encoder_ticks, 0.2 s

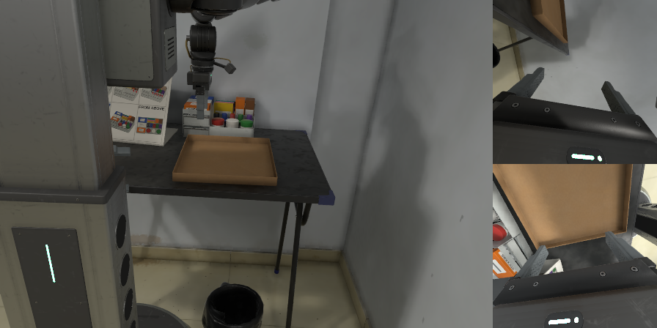R joints 98 30 -116 128 -68 -8 96, 398 -210 892, 0 0 -100, -100 1 0, 110. L joints 9 28 -122 118 46 1 -114, 80 -57 826, 30 -95 -9, -30 -18 94, 110. Torso joints 746. Base. Camera -674 -302 1193, 91 -5 -41, -2 -100 6
3168,2388,723,3509,1275,1962,3140,110,2147,2371,661,3387,2569,2054,753,110,746,0,0,2048

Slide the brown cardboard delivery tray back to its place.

3187,2400,730,3519,1267,1983,3139,110,2148,2371,662,3388,2570,2054,754,110,746,0,0,2048
